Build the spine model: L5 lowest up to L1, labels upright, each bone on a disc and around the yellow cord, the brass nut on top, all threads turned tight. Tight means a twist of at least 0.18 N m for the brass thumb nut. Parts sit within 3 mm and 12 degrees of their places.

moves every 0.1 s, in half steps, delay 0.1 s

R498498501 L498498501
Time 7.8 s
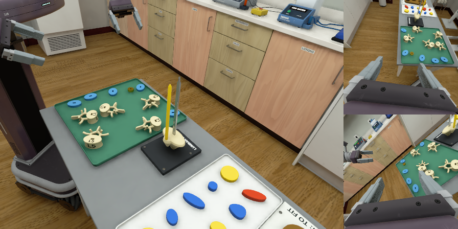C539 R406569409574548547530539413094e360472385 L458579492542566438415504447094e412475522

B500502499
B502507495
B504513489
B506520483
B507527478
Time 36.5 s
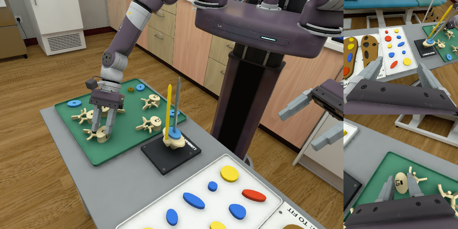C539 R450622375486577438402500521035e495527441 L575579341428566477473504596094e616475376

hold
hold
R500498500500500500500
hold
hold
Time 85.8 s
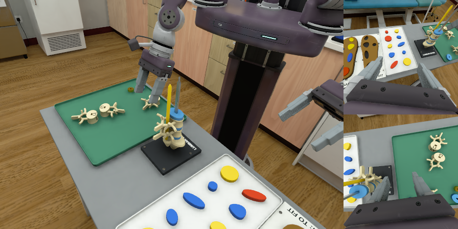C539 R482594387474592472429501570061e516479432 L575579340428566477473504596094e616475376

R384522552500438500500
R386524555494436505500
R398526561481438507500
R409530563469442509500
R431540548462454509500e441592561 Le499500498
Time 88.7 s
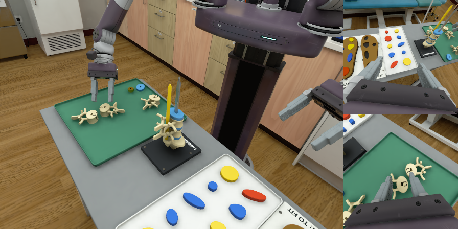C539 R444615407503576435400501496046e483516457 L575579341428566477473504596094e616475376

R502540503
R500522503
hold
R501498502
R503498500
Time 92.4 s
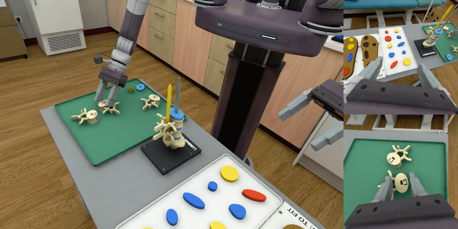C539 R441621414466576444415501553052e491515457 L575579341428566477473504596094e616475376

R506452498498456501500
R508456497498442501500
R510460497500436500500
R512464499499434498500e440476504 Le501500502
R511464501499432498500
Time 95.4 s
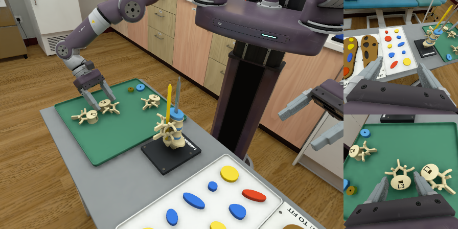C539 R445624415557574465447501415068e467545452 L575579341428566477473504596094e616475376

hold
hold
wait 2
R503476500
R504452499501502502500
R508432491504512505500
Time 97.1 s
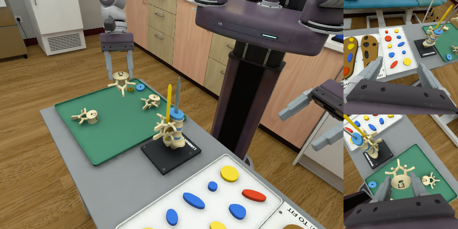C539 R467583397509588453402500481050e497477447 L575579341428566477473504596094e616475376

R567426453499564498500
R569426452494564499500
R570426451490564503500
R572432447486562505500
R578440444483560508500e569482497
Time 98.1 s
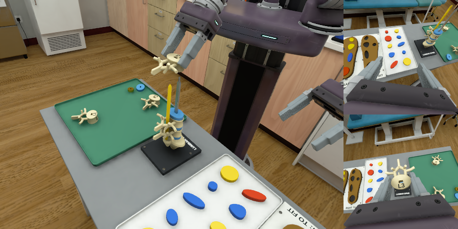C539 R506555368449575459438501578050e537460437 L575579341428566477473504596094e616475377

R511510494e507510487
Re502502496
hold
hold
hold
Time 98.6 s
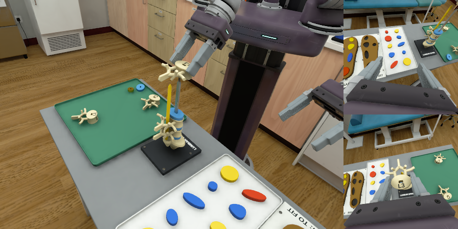C539 R508557367448574458439501579050e538461436 L575579341428566477473504596094e616475377

hold
hold
R498498504
R496498505
hold
R500498503
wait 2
R498498501
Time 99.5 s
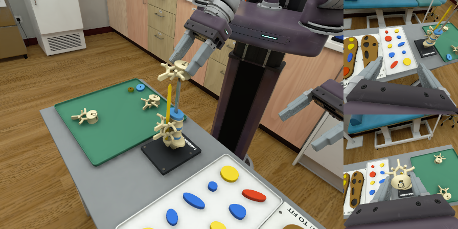C539 R508557367448574458439501579050e538461436 L575579341428566477473504596094e616475377

R494500499499500498500
R492500496
R490502497
R494504499
R498506501
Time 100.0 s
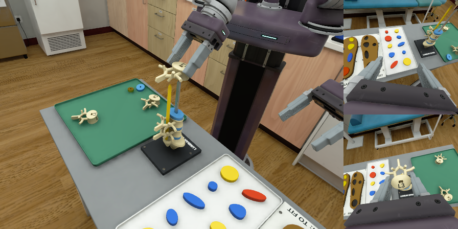C539 R506558366448575458439502579050e537462435 L575579341428566477473504596094e616475377

R498508501
R500508503
R500506503
R500502503
hold
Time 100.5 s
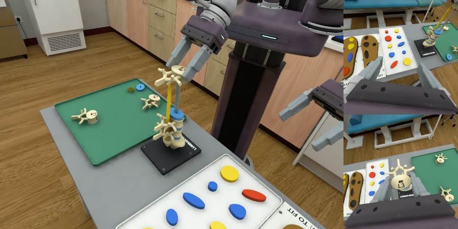C539 R506560366448575458439502579050e537463434 L575579341428566477473504596094e616475377

hold
R500502503
R500512503
R500526503
R500542503
R500570503
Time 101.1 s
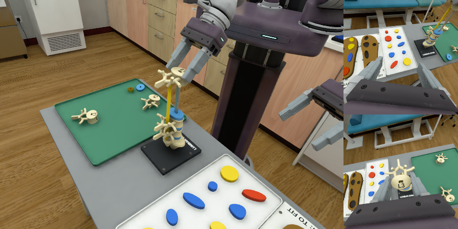C539 R506561366447574458439502579050e537464433 L575579341428566477473504596094e616475377

R498604504
R494614499
R493570498503500500500
R490550497
R490536497498500501500
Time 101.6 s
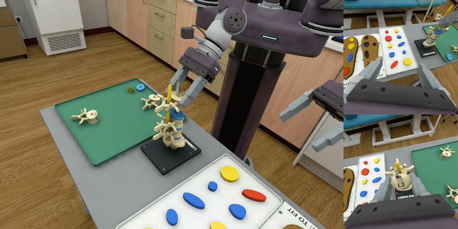C539 R507581366448575459439500579050e537479426 L576579340428566477473504596094e616475377

R493524498
R493512498
hold
hold
R498500501500500500500
hold
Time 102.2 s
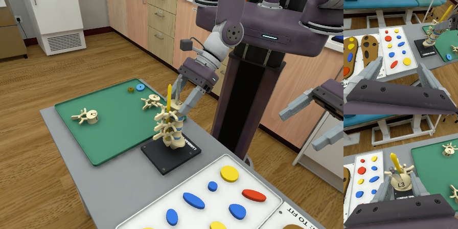C539 R507586366448575459439501579050e537483424 L575579341428566477473504596094e616475377

hold
hold
hold
R500498503
hold
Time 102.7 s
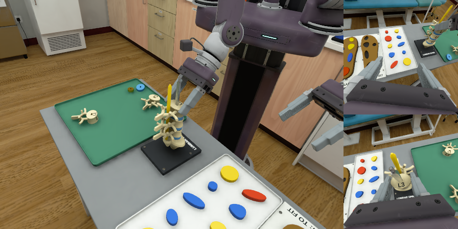C539 R507586366448575459439501579050e537483424 L575579341428566477473504596094e616475377

hold
hold
R500498503500500500515
hold
hold
hold
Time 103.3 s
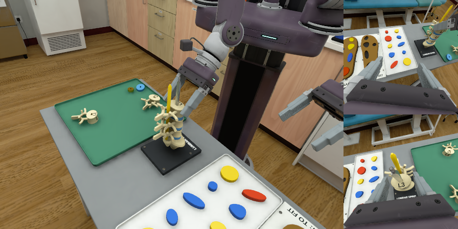C539 R507586366448575459439500579065e537483424 L575579341428566477473504596094e616475377

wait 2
R513490513498500501497
R526482530
R530478562
R521482593
R484502603500504500500e492478542 Le501500502
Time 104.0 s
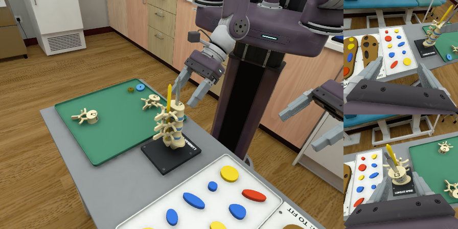C539 R512583378447574458439501579062e540478433 L575579340428566477473504596094e616475377

R444520604502508499500
R421530601502516496500
R417532602504524495500
R421532604504530495500
R428532609504534495500
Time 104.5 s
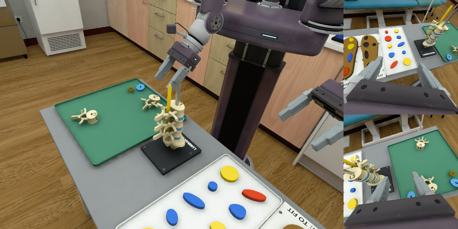C539 R494590405444577468452502588062e530479441 L575579341428566477473504596094e616475377

R434530614504534495500
R438530619504536495500
R441530619502536493500
R443530620501536494500
R446534617502534496500
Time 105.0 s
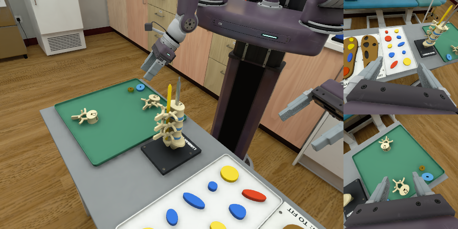C539 R479597432443581486479502598062e518482445 L575579341428566477473504596094e616475377

R450542609502530496500
R460552586502526496500
R472560559500520497500
R485552529502512499500
R494540512
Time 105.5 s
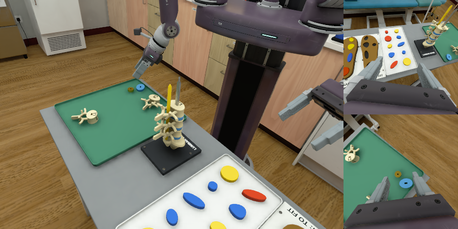C539 R468612454444583499502502600062e498495453 L575579341428566477473504596094e616475377

R500520503501502502500
hold
R501500502
hold
hold
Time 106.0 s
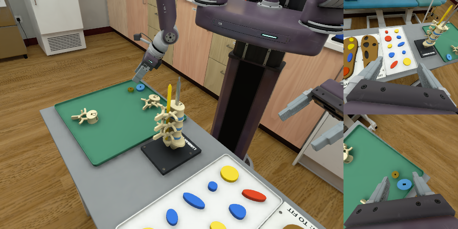C539 R468615454444583500503501600062e497498453 L575579341428566477473504596094e616475377

hold
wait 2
Re463502478
R502498499
hold
hold
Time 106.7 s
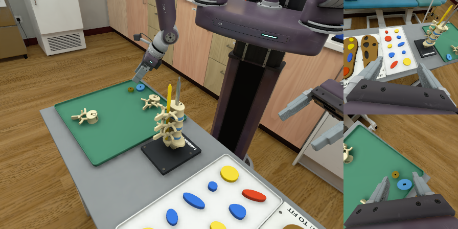C539 R468615454444583500502501600062e496498452 L575579341428566477473504596094e616475377

hold
R504518505502502499460e487520493
R508538507502502499460
R508544507502500499460
R506536505e477542490 Le499500498
R507520502e479526489
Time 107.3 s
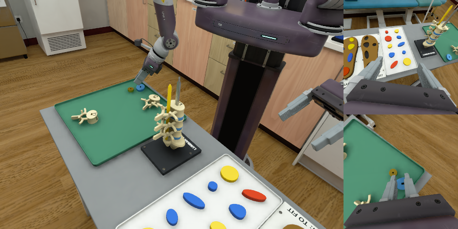C539 R469621455444583502503500600016e494505450 L575579341428566477473504596094e616475377

R503506500
hold
R501498502
hold
hold
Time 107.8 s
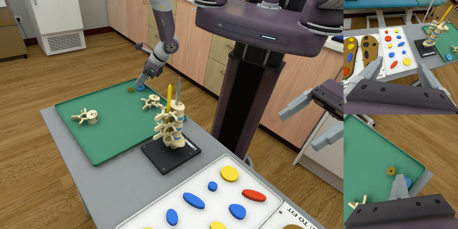C539 R469624455445583502503500600000e491508449 L575579341428566477473504596094e616476377

hold
R501500502
R501504502
R501508502
R500508500
R500506500
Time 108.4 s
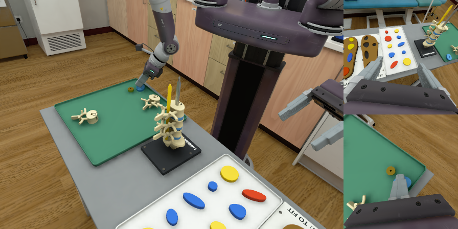C539 R469625455444583502503500600000e491509449 L575579341428566477473504596094e616476377

R501498502
hold
R498500501
hold
hold
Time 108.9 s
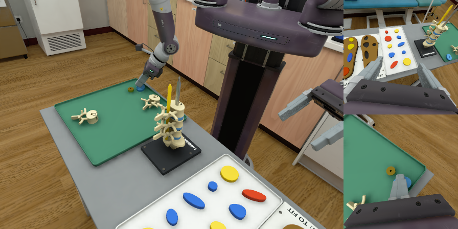C539 R469625455445583502503500600000e491509449 L575579341428566477473504596094e616476377

hold
R500500500
R500502497497500500500
R499502486
R498502471
R496502465500500500500
R496502468
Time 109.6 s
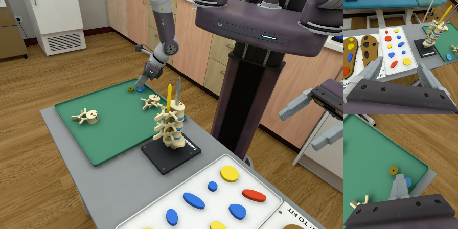C539 R469625451444583501503501600000e493509444 L575579341428566477473504596094e616476377

R497502480
hold
hold
hold
R498482501500502500540
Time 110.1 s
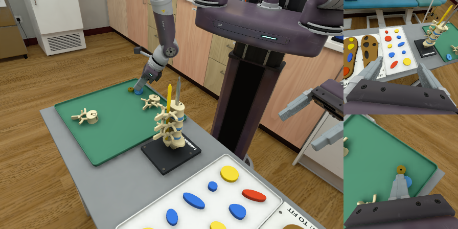C539 R469625448445583501503501600000e494509442 L575579341428566477473504596094e616476377

R498462501500502500540
R501456502500502500540
R504462502500504500536
R503478500
hold
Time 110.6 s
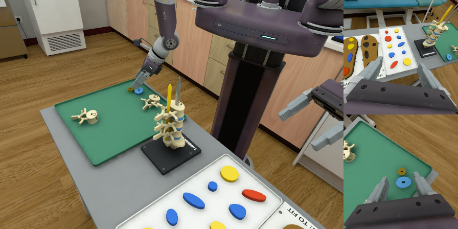C539 R469617447445583502506501600067e495501442 L575579341428566477473504596094e616476377

hold
hold
hold
hold
R501520504500502500500
R501542507500506500500
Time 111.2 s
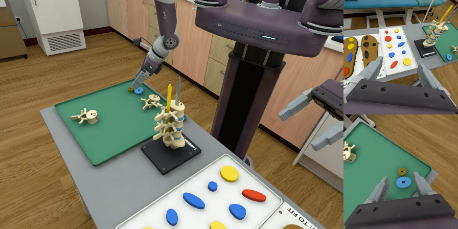C539 R469618448445583503506501600067e495501442 L575579341428566477473504596094e616476377

R501550507
R501542504
R502524503
hold
R501498502498500501500
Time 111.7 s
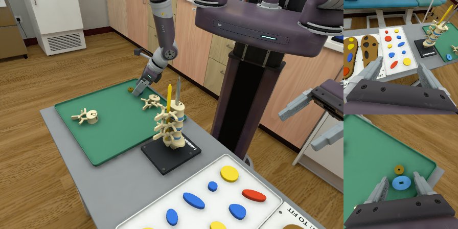C539 R469627448445583504509500600067e494510441 L575579341428566477473504596094e616476377

hold
hold
R500498500500500500479
hold
hold
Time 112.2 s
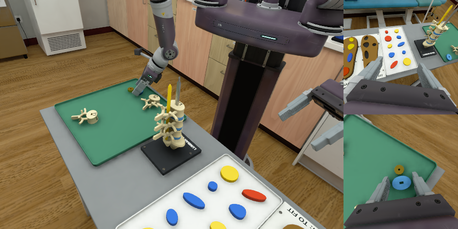C539 R469627448444583504509501600050e494511441 L575579341428566477473504596094e616476377

hold
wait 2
R501474502
R503446498500498500500
R509416483500492500500
R517398464500486500500
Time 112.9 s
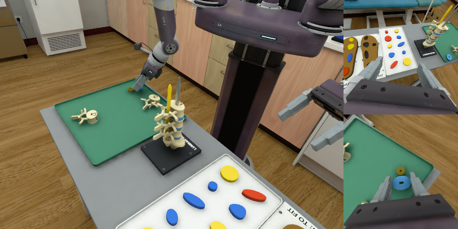C539 R469619448445583503507501600049e495505441 L575579341428566477473504596094e616476377

R528392441500480500500
R536398422500476500500
R542406410500474500500
R545412405500472500500
R547416403500470500500
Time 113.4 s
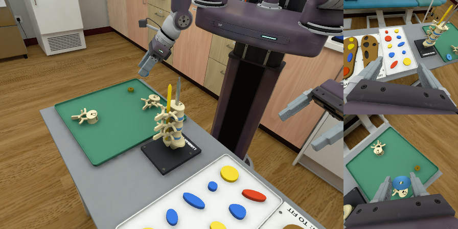C539 R478593429445583492487501599049e510478437 L575579341428566477473504596094e616476377

R547416401499470498500
R547416401499470498500
R549416399499470498500
R549418399499470498500
R549422399500470500500
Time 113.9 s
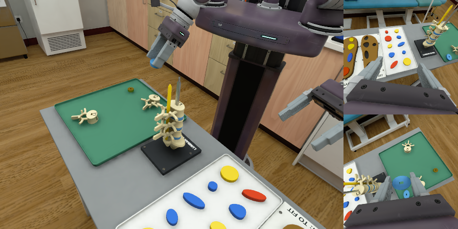C539 R492568400450583476459501591049e527456437 L575579341428566477473504596094e616476377

R551430392500472500500
R554440390499474498500
R550466395499476498500
R546490406499480498500
R533506432
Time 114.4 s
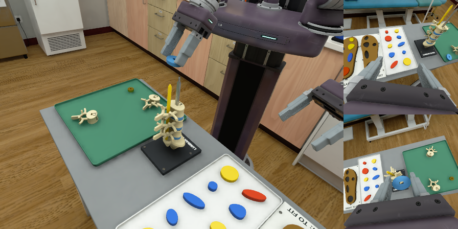C539 R504557375456583467441501581049e533450433 L575579341428566477473504596094e616476377

R521512458
R509508483
R503502498498498501500
R500500503500498500500
R500498503
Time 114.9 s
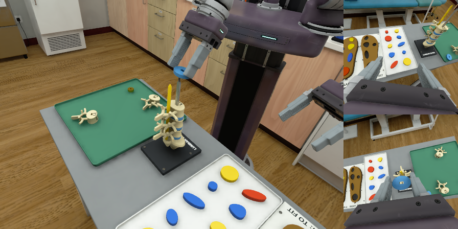C539 R507559367457583465438501579049e535454426 L575579341428566477473504596094e616475377

hold
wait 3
R501498504
R499498506
R499498506
hold
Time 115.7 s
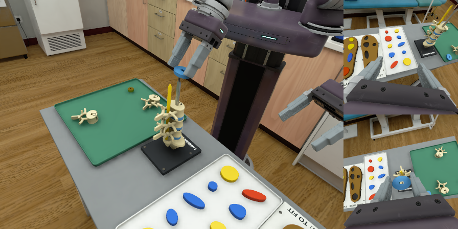C539 R507559367457583465438501579049e534453426 L575579341428566477473504596094e616476377

hold
R498500501
R496500498
R493502498
R492504496
R493506498
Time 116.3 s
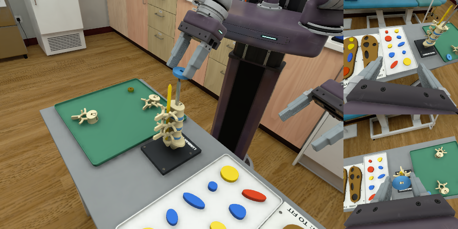C539 R507559366457583465438501579049e534454426 L575579341428566477473504596094e616476377

R497506500
R500508503
R500508503
R500506503
hold
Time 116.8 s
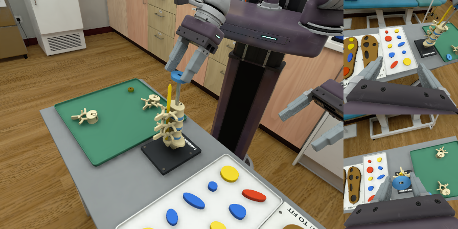C539 R506562365457583465438501579049e534456424 L575579341428566477473504596094e616476377

hold
hold
R501506504
R501518504
R500534503
R500550503
